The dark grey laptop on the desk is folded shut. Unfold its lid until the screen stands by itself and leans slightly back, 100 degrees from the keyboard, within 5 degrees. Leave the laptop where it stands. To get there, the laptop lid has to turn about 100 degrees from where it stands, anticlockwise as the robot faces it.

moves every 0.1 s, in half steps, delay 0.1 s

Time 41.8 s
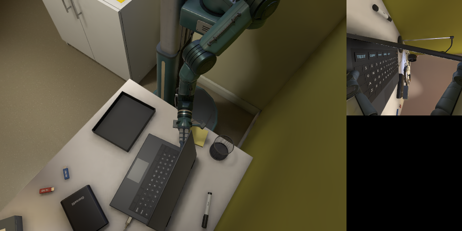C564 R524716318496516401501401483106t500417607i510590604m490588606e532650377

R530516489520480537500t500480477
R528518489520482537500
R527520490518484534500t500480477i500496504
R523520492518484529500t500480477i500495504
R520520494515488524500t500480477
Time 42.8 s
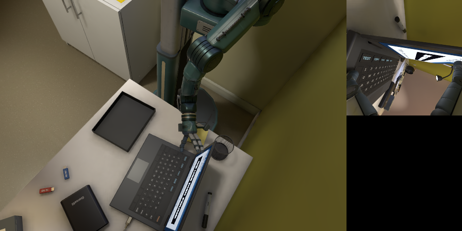C564 R530718315504530405530409472106t500416606i510585609m490588606e535644374

hold
Rt500482478i500501499
hold
R493500508499500494500t500482478
R485492515496500488500t500481478
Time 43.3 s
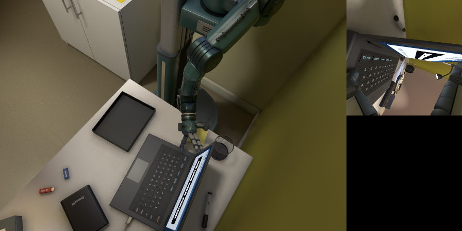C564 R530718315504530405528408473106t500416606i510588606m490588606e535644374

R476478527492500484500t500482479
R470466541490500481500
R466462555490500481500t500493494
R468464563491500482500t500496497
R474470554493500486500t500499499
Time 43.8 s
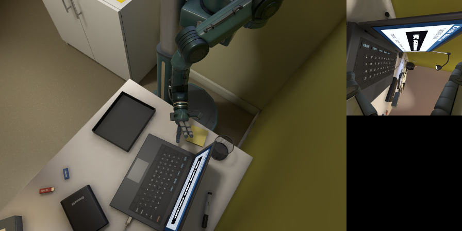C564 R521709327508521403511403480106t500409602i510589606m490588606e522640385

R482480539494500489500t500502501
R492490523
Rt500499499
hold
hold
R500500500
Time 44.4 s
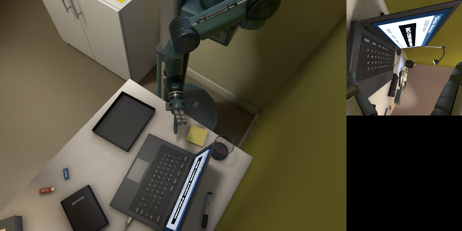C564 R519706333509518402507402482106t500411604i510589606m490588606e519638390

hold
R497500499
hold
hold
hold
hold
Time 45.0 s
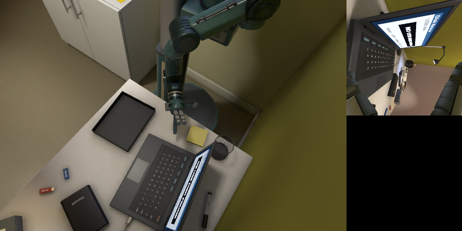C564 R518706333509518402507402482106t500411604i510589606m490588606e518638389

hold
hold
hold
hold
hold
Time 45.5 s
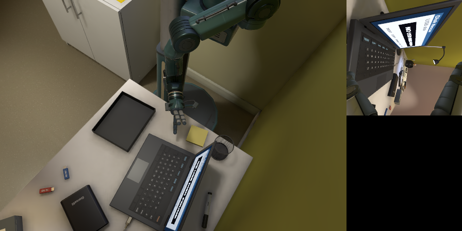C564 R518706333509518402507402482106t500411604i510589606m490588606e518638389

done
